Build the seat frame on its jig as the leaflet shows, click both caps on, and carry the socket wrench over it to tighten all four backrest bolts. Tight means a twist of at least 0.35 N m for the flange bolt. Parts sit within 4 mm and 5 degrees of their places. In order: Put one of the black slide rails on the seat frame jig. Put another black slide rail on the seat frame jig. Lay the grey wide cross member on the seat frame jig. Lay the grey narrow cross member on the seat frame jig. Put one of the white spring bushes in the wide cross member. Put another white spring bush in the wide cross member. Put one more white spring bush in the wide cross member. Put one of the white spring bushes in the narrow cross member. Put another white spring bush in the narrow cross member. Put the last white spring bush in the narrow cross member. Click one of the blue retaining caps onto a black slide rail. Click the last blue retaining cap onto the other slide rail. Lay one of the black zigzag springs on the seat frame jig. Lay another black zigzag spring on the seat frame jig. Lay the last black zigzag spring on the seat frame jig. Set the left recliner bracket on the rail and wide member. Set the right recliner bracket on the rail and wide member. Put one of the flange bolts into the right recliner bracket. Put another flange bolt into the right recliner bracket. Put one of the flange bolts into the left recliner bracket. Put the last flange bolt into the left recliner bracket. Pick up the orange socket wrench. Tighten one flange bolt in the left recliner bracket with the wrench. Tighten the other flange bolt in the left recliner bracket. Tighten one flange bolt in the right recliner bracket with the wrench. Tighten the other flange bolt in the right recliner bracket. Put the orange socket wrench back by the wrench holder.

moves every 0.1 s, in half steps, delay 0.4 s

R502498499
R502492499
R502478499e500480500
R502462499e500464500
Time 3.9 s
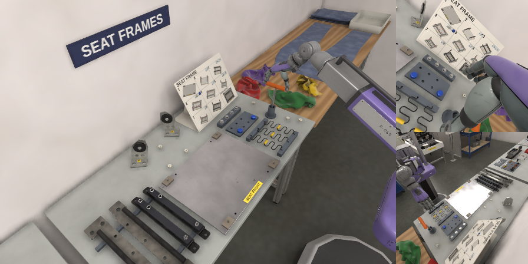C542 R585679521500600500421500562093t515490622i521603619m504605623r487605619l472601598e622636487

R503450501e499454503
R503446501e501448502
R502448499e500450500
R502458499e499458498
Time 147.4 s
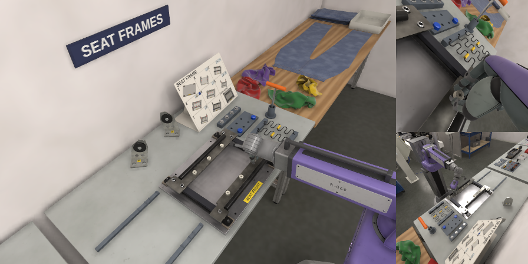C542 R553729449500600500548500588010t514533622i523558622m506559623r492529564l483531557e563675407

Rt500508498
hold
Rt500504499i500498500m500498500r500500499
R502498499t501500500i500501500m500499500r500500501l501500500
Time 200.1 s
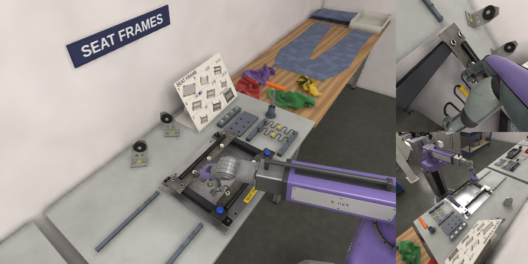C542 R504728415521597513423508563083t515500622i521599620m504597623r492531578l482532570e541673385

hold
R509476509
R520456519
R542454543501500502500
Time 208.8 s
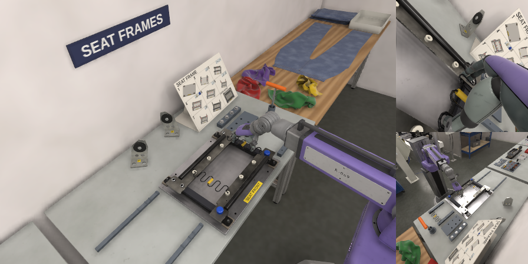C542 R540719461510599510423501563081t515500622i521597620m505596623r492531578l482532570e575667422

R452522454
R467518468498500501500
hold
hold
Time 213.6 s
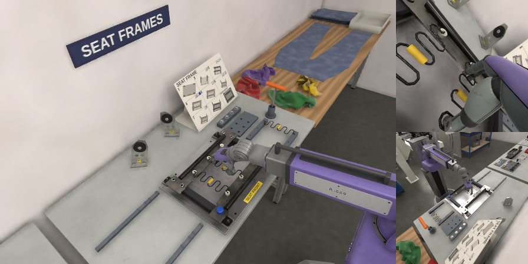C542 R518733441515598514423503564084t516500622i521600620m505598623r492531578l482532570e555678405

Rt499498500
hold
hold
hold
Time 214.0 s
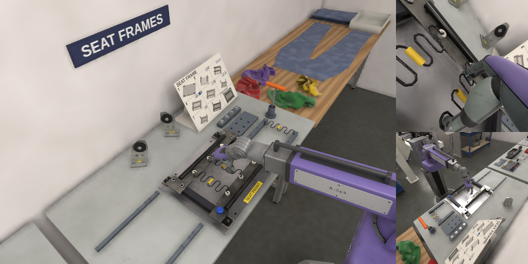C542 R518731441517598512423506564084t516500622i521600620m505598623r492531578l482532570e554676406

hold
hold
hold
hold
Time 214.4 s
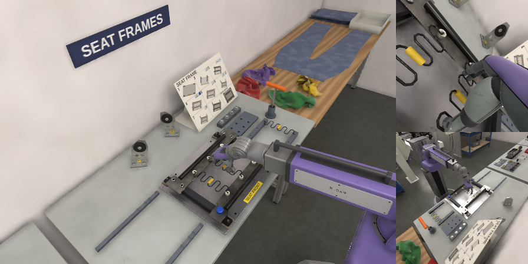C542 R519731441517598512423506564085t515499622i521600620m505598623r492531578l482532570e554676406

hold
hold
Rm499501500
Ri500498501
hold
hold
Ri500498501
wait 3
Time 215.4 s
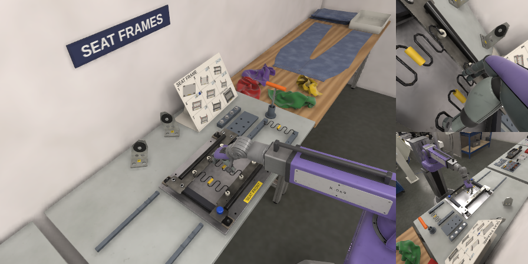C542 R519731441517598512423506564085t515498622i521599621m504599623r492531578l482532570e554676406

hold
hold
hold
R502494499
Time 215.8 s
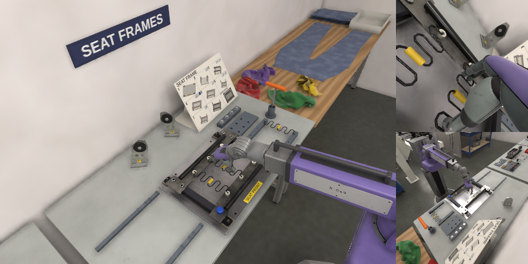C542 R519731441517598512423506564084t515498622i521597621m504599623r492531578l482532570e554676406

hold
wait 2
R503486494
R506474485501498497500
R510480476502498495500
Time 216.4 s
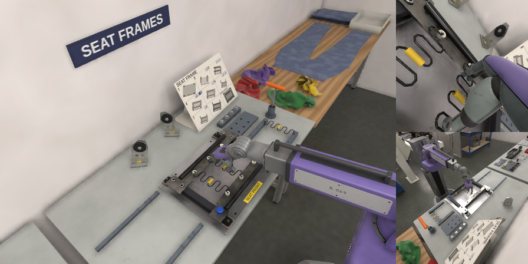C542 R518730441517598512423506564084t515498622i521597621m504599623r492531578l482532570e554675406

R511494471502498492500
R509504479
R504508491
hold
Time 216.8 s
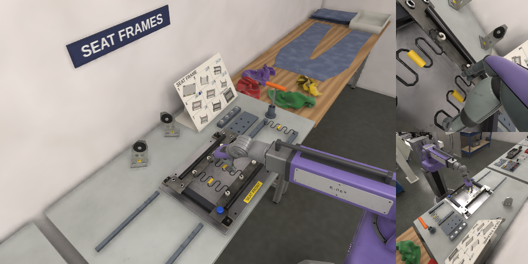C542 R519728440518598512423506564084t515498622i521597621m504599623r492531578l482532570e554673405

R503502501
hold
hold
hold
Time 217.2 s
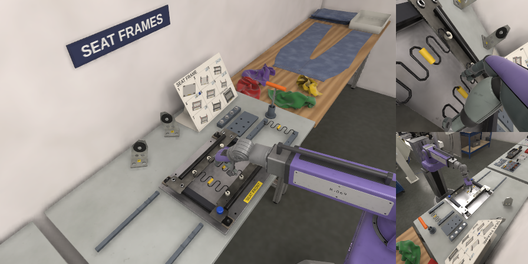C542 R520728436521597514423508563084t515498622i521597621m504599623r492531578l482532570e554673401

hold
hold
R500500500
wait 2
R503500501
hold
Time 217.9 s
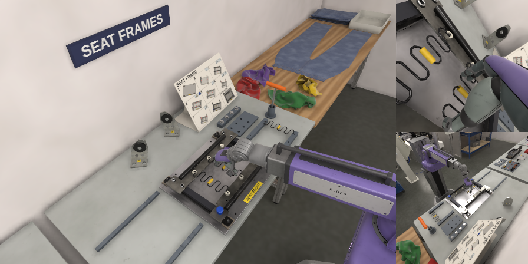C542 R520729436521597513423508563084t515498622i521597621m504599623r492531578l482532570e554673401

hold
R503488501
R503480501
R503484501
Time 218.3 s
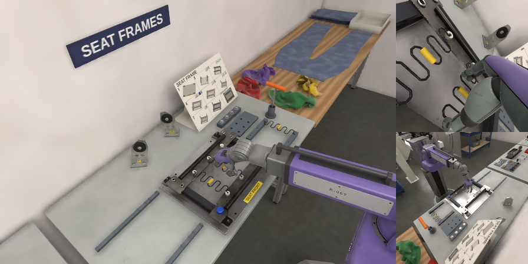C542 R520729436521597514423508563084t515498622i521597621m504599623r492531578l482532570e554674401

hold
hold
R509476509
R523458521499500503500
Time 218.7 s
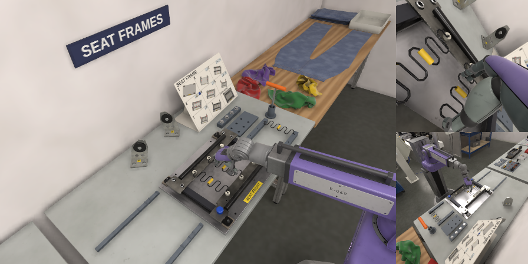C542 R520727436521597513423508563084t515498622i521597621m504599623r492531578l482532570e554672401

R548462546
R572482572499500503500
R586500590499500503500
R594510596500500504500
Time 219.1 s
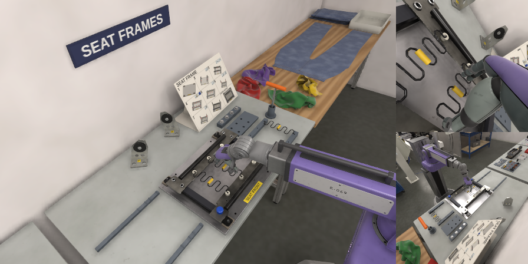C542 R521724437521597514423508563084t515498622i521597621m504599623r492531578l482532570e555671401

R595514598500500504500
R595514598500500504500
R595516598499500503500
R594516597499500503500
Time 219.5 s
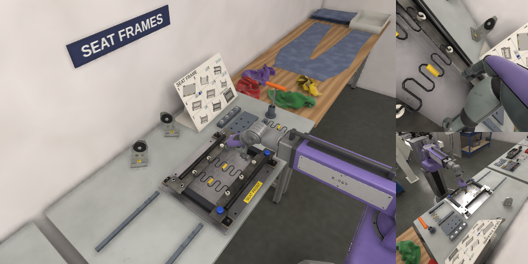C542 R535721452519597512422507563084t515498622i521597621m504599623r492531578l482532570e566667412

R594514597499500503500
R594514597500500504500
R595514598500502504500
R594514597
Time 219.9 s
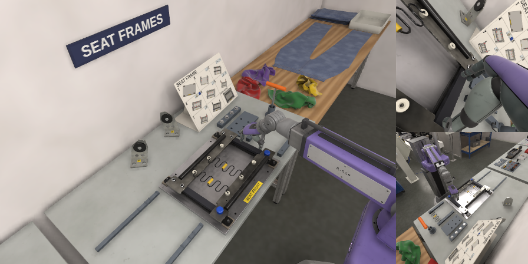C542 R552724469516598512422505562084t515498622i521597621m504599623r492531578l482532570e583670429

R593514595499500503500
R592516593499500503500
R588520589499500503500
R577524578501500502500
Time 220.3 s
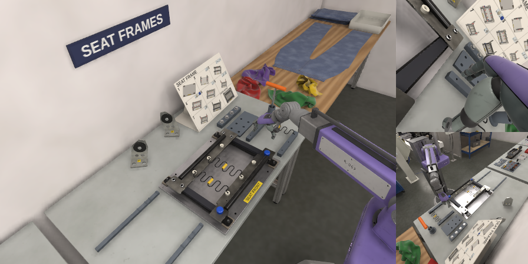C542 R573728492512599510422503563084t515498622i521597621m504599623r492531578l482532570e599673447

R557528558501500502500
R536532537
R516522516
hold
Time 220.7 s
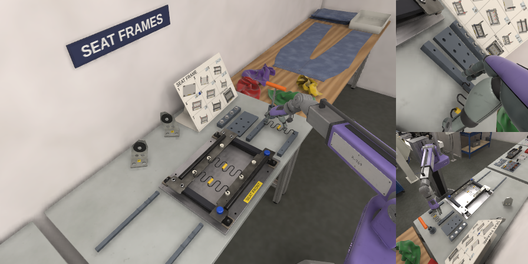C542 R591732510510599509422502562084t515498622i521597621m504599623r492531578l482532570e614677465

hold
hold
hold
hold
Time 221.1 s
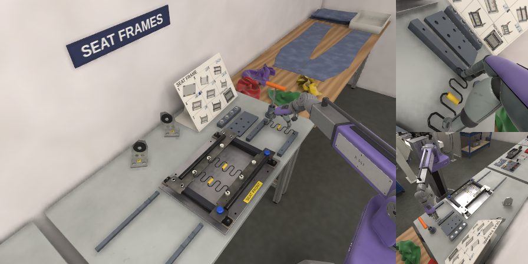C542 R598737517509599509422501562084t515498622i521597621m504599623r492531578l482532570e621682474

R498498496
hold
R499498498
hold
hold
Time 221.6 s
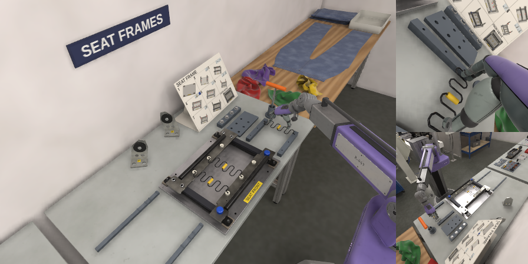C542 R598737517509599510422501562084t515498622i521597621m504599623r492531578l482532570e621682474

R502514499500502500500
R502530499
R500530500
R500522500
R500516500
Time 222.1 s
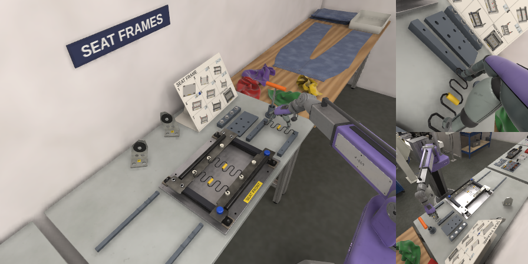C542 R598737517510599510422501562084t515498622i521597621m504599623r492531578l482532570e621682473

R502514499
R501508497
Rt500501500
Rt501502499m500501499
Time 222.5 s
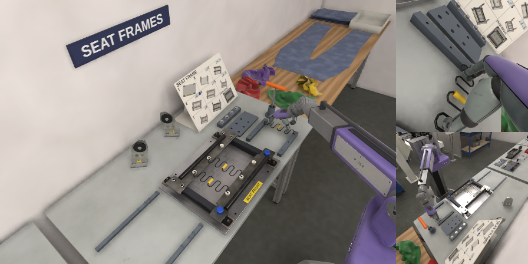C542 R598743517510599510422501563084t515498622i521597621m504599623r492531578l482532570e621687474

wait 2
Rt501502500i500499500m500497500
Ri500498500
R500498500
Ri500499500m500498500
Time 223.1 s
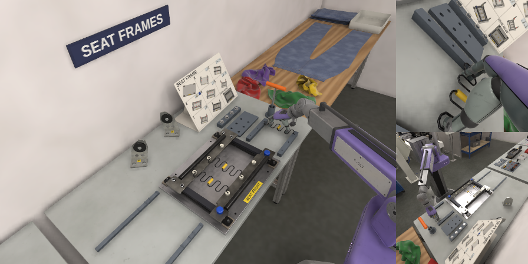C542 R598745517510599510422501563084t515499622i521597621m504599623r492531578l482532570e621689473

Rt500502500i500499500m500497500
hold
hold
hold
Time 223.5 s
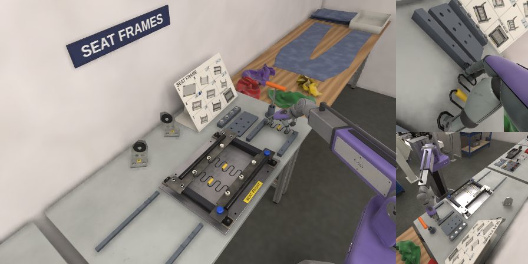C542 R598745517510599510422501563082t516500622i521597621m504597623r492531578l482532570e621689473

hold
R501490497
R501484497
R500486500
hold
R500496500
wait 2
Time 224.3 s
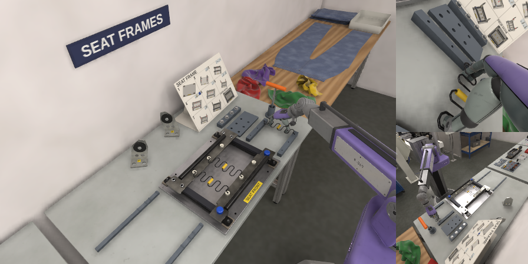C542 R598743517510599510422501563081t516501622i521597620m504596623r492531578l482532570e621687473

R501486497
R501472497
R497456495
R489450488
R467450470
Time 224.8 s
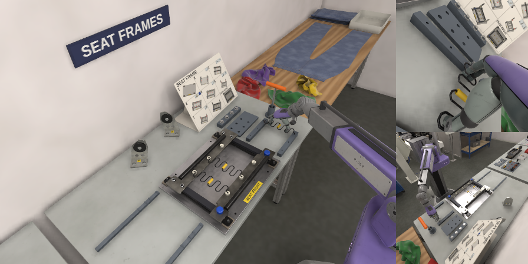C542 R598742517510599510422501563081t516501622i521597620m504596623r492531578l482532570e621687474

R447454454
R434458443
R431462437
R430468436
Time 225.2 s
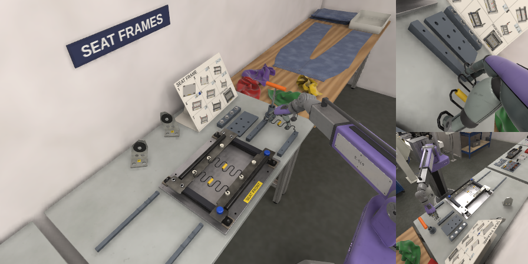C542 R597735516510599510422501563081t516501622i521597620m504596623r492531578l482532570e620680472

R430470436
R430474436499500503500
R429476434
R428478435
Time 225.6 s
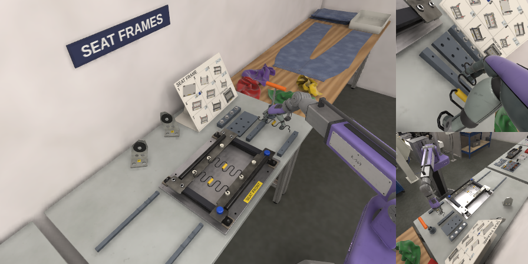C542 R587728507510599510422501563081t516501622i521597620m504596623r492531578l482532570e610673462

R428482435
R428488435
R428494435
R428500435
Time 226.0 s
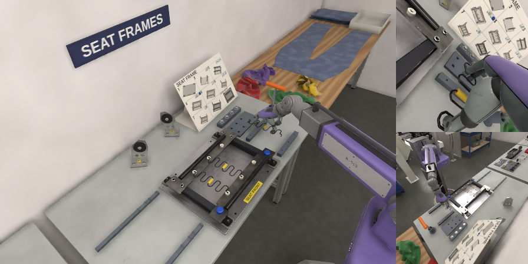C542 R570722493509599510423501563081t516501622i521597620m504596623r492531578l482532570e599669450

R429506434
R430514436
R432522439
R443524447
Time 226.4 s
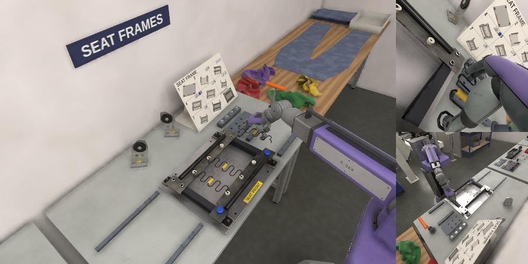C542 R555719480509599510423501563081t516501622i521597620m504596623r492531578l482532570e587667438

R456522458
R476514477
hold
hold
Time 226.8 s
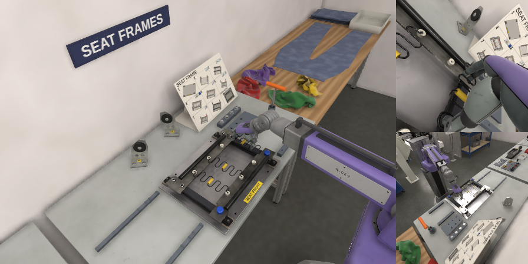C542 R542721468509599510423501563081t516501622i521597620m504596623r492531578l482532570e576669428

hold
hold
hold
R505498502
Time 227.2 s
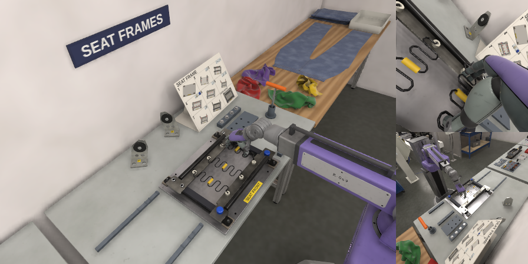C542 R534726461509599510423501563081t516501622i521597620m504596623r492531578l482532570e571672423

hold
hold
hold
R500508500503500496500
R500518500506498494500
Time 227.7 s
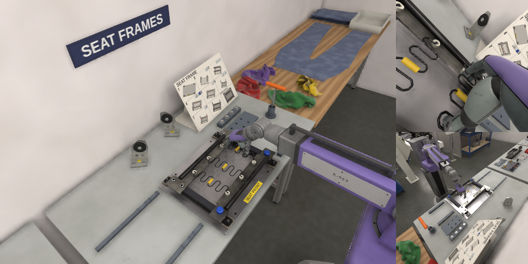C542 R535725461509599510422501563081t516501622i521597620m504596623r492531578l482532570e571672423

R500522500506498494500
R501518502
hold
R502502499
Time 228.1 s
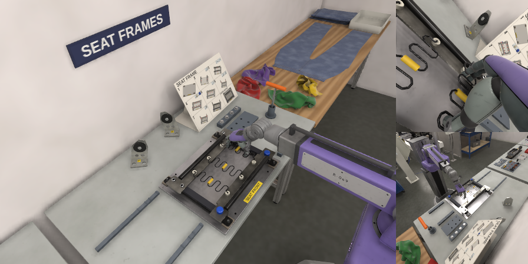C542 R535727461510599511422501563081t516501622i521597620m504596623r492531578l482532570e571672423

hold
R502498499
hold
R503500501
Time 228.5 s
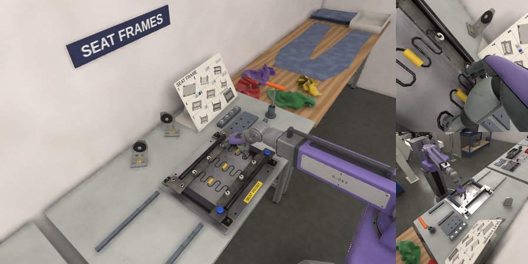C542 R535730462512598513422501563081t516501622i521597620m504596623r492531578l482532570e570676423

R503506501
R503510501
R502512499498500501500
R502508499
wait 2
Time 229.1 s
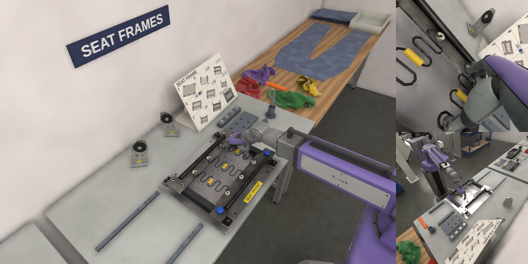C542 R535731462512598513422501563081t516501622i521597620m504596623r492531578l482532570e570676423

hold
Rt499497500i500502499m500503500
hold
Rt498497500i500503499m500504500
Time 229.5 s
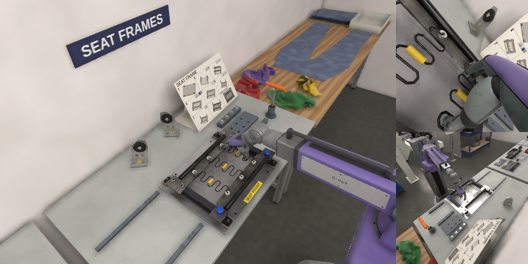C542 R535733462512599512422502563081t516501622i521597620m504596623r492531578l482532570e570678423

Ri500501500m500502500
Ri500499500
Rt499499500
Rt499500500i500499500
Rt499501500i500499500m500501499
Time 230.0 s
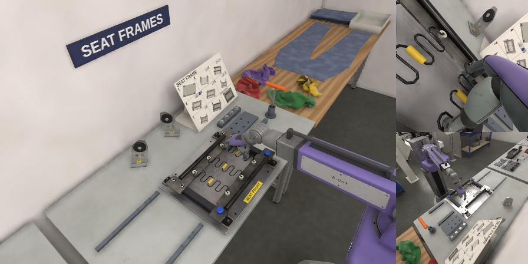C542 R535732462512599512422502563085t515499622i521599620m504598623r492531578l482532570e570678423

hold
hold
Rt500501500i500499500m500500501
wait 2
R501496502499500498500
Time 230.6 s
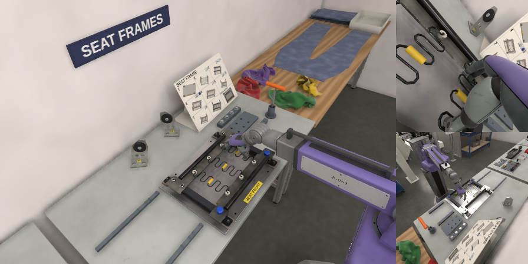C542 R535732462512599512422502563084t514500622i521598620m504599622r492531578l482532570e570678423

R501492502498500496500
R500490500495500496500
R502490499t501500500
hold
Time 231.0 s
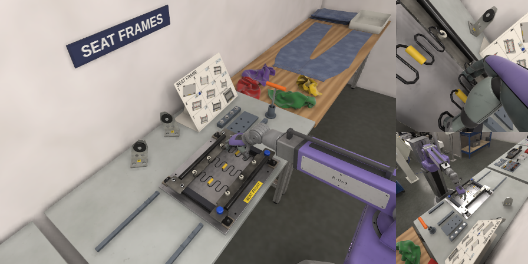C542 R535732462512599512422502563083t514500622i521597620m504599623r492531578l482532570e570678423

R502496499499500498500t501499500i500499500
hold
hold
Ri500499501
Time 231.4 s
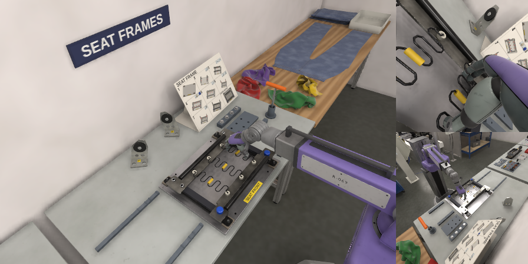C542 R535731462514599510422505563083t515500622i521597620m504599623r492531578l482532570e569676424

Ri500501500
Ri500499500
Ri500502500
Ri500501500
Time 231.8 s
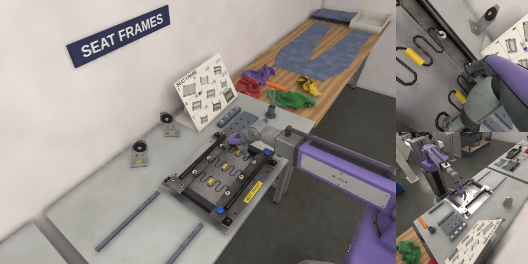C542 R535731462515598509422506563084t515499622i521597619m504599623r492531578l482532570e568675424

hold
Ri500499501
hold
hold
Ri500499501
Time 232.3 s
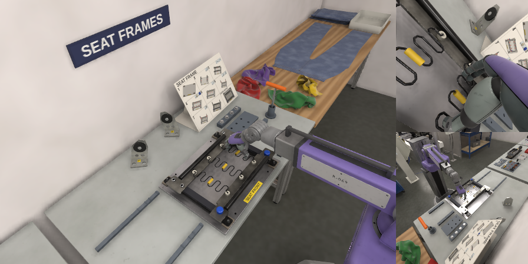C542 R535731462515598509422506562084t515499622i521598620m504599623r492531578l482532570e568675424

hold
hold
Ri500502500
hold
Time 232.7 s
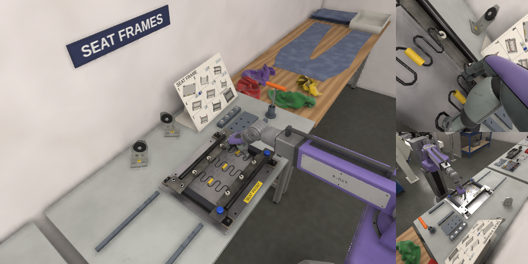C542 R535731462515598509422506562084t515499622i521597621m504599623r492531578l482532570e568675424

R502496499
R504484495502500499500
R505474488503500496500
R508480477505500493500
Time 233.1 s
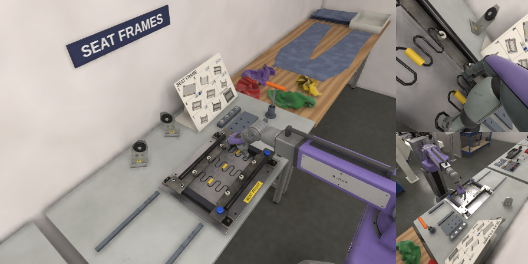C542 R535731462515598509422506562084t515499622i521598621m504599623r492531578l482532570e568675424

R510494469508500489500
R508504477
R504508491
hold
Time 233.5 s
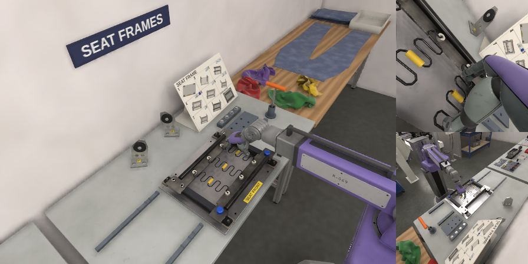C542 R535728461516598510422506563085t515499622i521599621m504599623r492531578l482532570e569673423

hold
hold
hold
R502492499499498498500
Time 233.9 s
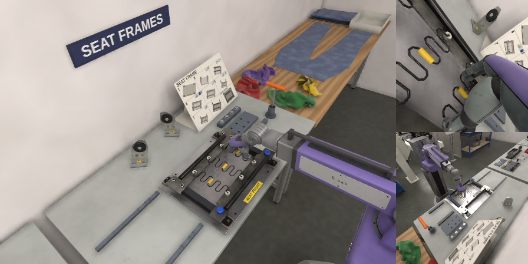C542 R537728457521597514423508563085t515499622i521599621m504599623r492531578l482532570e568673418

R502484499
R502486499
hold
hold
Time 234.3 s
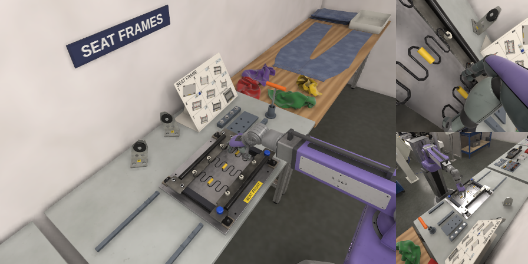C542 R537728457521597514423508563085t515499622i521599621m504599623r492531578l482532570e568674418

R501476502
R503456501
R502462499
R502484499
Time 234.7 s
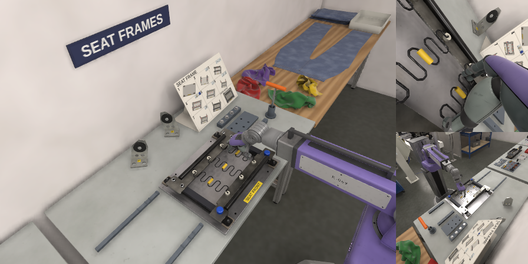C542 R537727456521597513422509562085t515499622i521599621m504599623r492531578l482532570e568672418

hold
hold
hold
B503501500
